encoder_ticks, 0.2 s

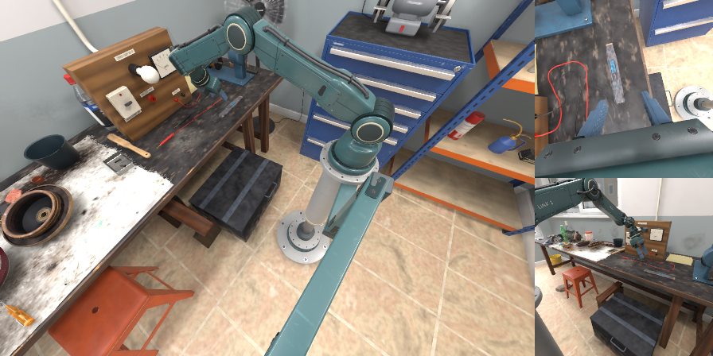R joints -4 64 58 50 48 -129, 611 -114 132, 2 -51 -86, -100 -4 0, 60. Camera 54 439 606, 26 -48 -84, -88 -48 0
2001,2775,2705,2613,2593,583,60

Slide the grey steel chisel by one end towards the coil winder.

done
